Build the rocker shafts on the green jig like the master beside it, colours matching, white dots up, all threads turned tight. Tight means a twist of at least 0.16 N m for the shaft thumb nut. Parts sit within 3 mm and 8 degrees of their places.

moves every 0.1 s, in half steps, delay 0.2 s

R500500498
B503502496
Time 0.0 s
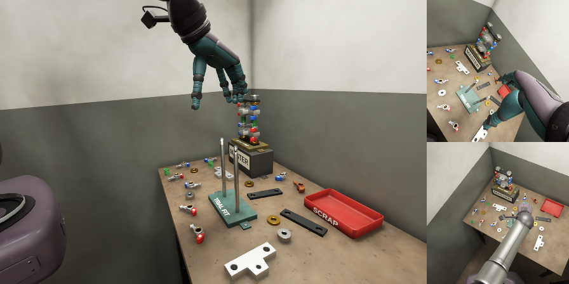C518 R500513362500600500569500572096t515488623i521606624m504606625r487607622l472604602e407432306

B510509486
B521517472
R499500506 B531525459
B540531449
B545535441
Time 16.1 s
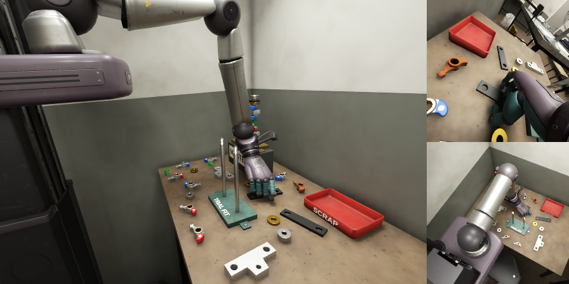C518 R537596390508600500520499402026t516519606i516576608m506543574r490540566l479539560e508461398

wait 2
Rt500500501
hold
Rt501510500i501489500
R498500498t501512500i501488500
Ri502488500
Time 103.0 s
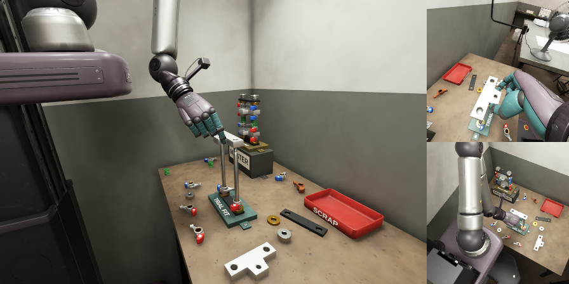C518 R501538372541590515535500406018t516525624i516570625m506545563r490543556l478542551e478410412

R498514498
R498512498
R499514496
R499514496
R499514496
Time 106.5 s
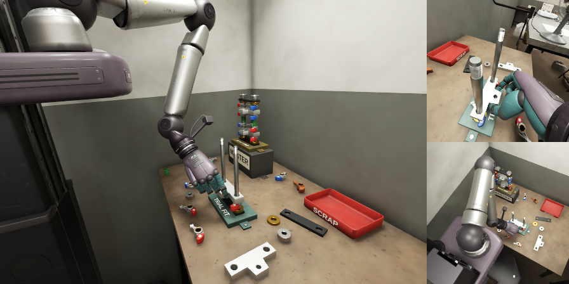C518 R501577372541590515535500406022t516522624i516573625m506545563r490543556l478542551e492455420

Ri499502500m500499509r500498507l500499504
Rm500500506r500499504l500499503
Rm500501504r500501503l500500502
R498496498r500500502
R498480500r500500502l501500502
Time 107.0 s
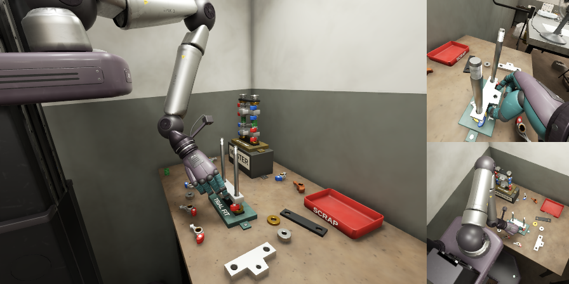C518 R501577372541590515535500406030t515516624i515578625m506543572r490541562l478540556e492455420

R495464505500504500500m500500501r500500502e489458506
R487450528500512500500r500500502l500500502e473432515
R474444552500520500500l500500502
R458452578500526500500r500499501
R442468595502530500500
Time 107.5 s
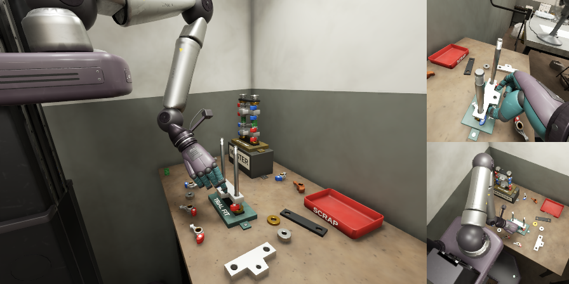C518 R500572374541590514532500405030t515515624i515578625m506544574r490541565l478540558e491449421

R428486607502534500500
R417502611502540502500
R411520610500546502500
R410538604499552504500
R422556584499548504500
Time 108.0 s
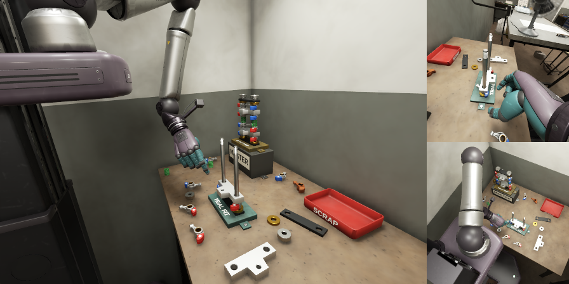C518 R488567394544590505510500401030t515515624i515578625m506544574r490540566l478540559e482438426

R438568562501542504500
R461566538502528502500
R478554518
R491534506500508500500
R496516501
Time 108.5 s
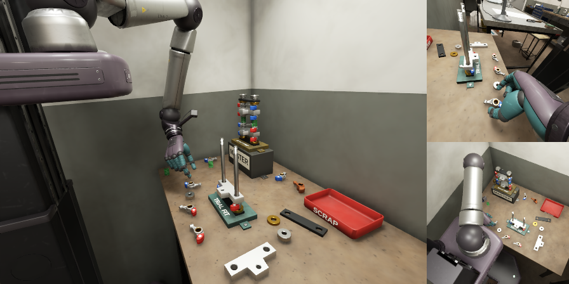C518 R475579408542591492482500402030t515515624i515578625m506544574r490540566l478540559e482449429

R498506500
hold
hold
hold
hold
R497510491t500503500i500497500
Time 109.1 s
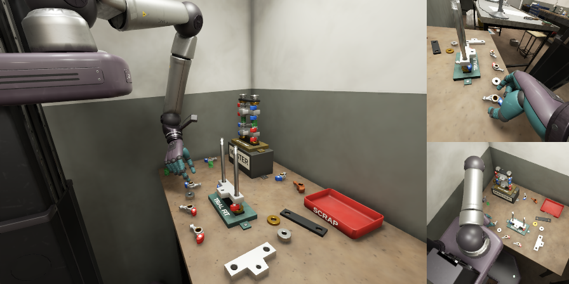C518 R474582409541591491479500402030t515515624i515578625m506544574r490540566l478540559e482454429

R496520487t500511499i501489499m500500498r500500498l501500499
R497534485t500504500i500496500m501500500r501500500l501499500
R496538487t501513498i502488498m500500498r500500498l501500498
R496536489t500498500i500502500m500500501r500500501l500500501
R497530491
Rt499494501
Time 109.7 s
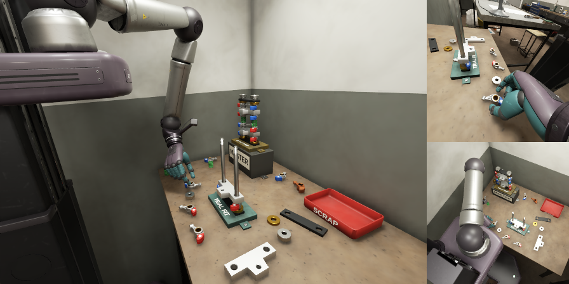C518 R474586407541591491479500402019t515523624i516570625m507543573r490540565l479539559e482458430

hold
hold
hold
hold
Rt500513500i500490500
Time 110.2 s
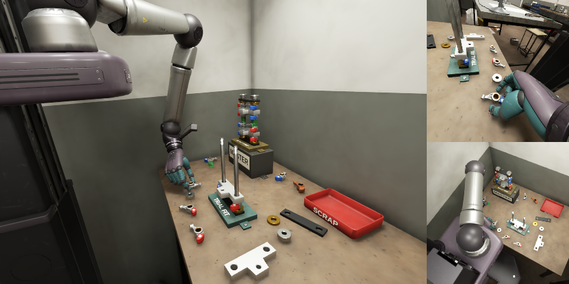C518 R474590406542591491480500402023t515520624i516573625m506543574r490540566l478539560e481462430

hold
Rt500512500i500489500
Rt501501499i500499499
Rt501506498i501494498m500500498r500500498l500500498
Rt501513496i502488496m500500497r500500497l501500497
R500492498t501515495i502486496m500500497
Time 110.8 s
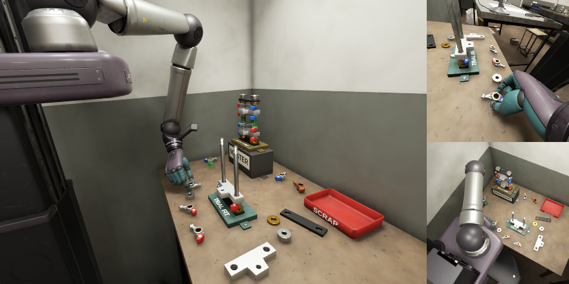C518 R474590406541591491480500402009t515530625i515565625m506543574r490540566l478539560e481462430

R500476498t501516495i502485496m500500497r500500497l501501497
R503452494m500500497r500500497
R512428490500502500500i502485495m500500497l500500498
R523404484500504500500m500500497r500500497l500500498
R537384476500508500500
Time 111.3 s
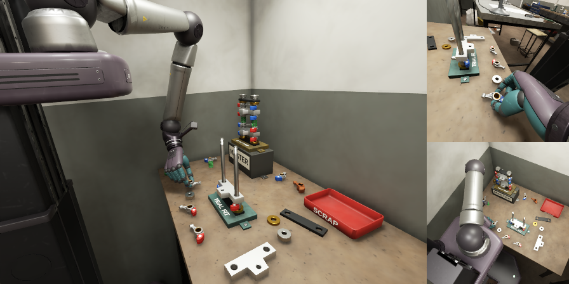C518 R474587406541591491480500402007t515532624i516564625m506544570r490540562l479540556e482459430

R544370469500510500500m500500497r500501497l500501498
R549364462500510498500
R551364456500510498500m500500497r500501498l500501498e516362420
R552366448500510500500e508364412
R553368442500510500500
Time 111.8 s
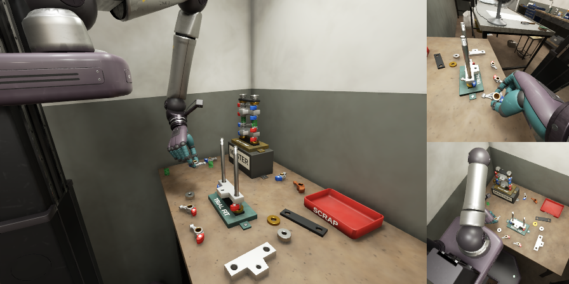C518 R481565402541591490475500403007t515531624i516563625m507544565r490541558l479541553e488437420

R552372436500512500500t502515495m500501499r499501499
R551388432500512500500
R547410431498514500500
R541444440498514500500
R529480454498512500500
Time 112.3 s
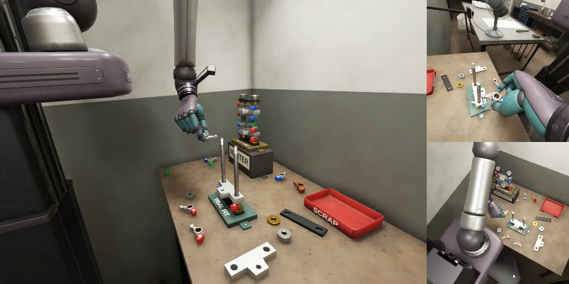C518 R492539391540591487468501405008t515531624i516563625m507545563r490542557l478541551e488410401

R517502471500508500500
R509508485
R503504492
R501500496500502498500
hold
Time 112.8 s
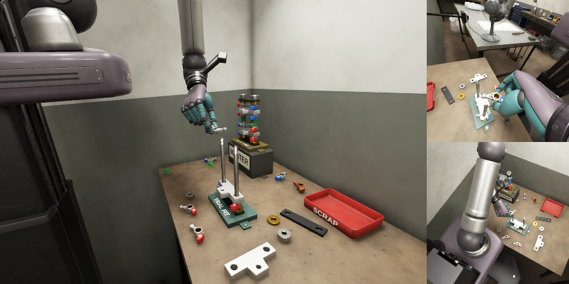C518 R498534383538591484461500408008t515531624i516563625m507545563r490542556l478541551e489405392

hold
hold
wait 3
R512502502502496500500
R524504504502492500500
R530510505504490501500
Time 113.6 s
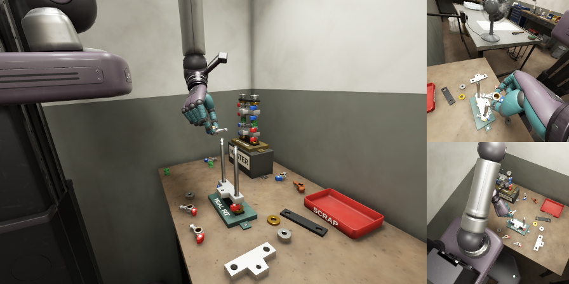C518 R498534383539591484461500408008t515531624i516563625m507545563r490542556l478541551e489405392

R528514505504492501500
R520520504
R510524502
R502528498
R500530498
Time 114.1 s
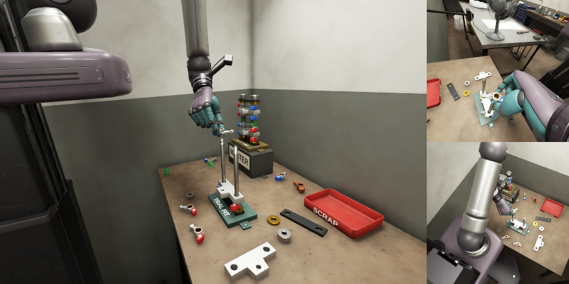C518 R503536384539591487465502406008t515531624i516563625m507545563r490542556l478541551e491407392

R498536498
R498546498
R498566498
R498586498
R498600498
